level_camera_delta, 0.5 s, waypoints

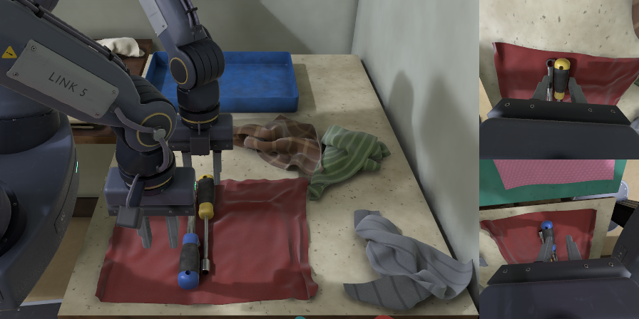R -113 506 504, 0 99 11, -100 0 0, 27. L -67 561 715, 0 100 -3, 100 0 3, 39. Base. Camera 611, 0 59 81, 100 0 0

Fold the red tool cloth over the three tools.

R453522522492501500500 L428474493501504500500
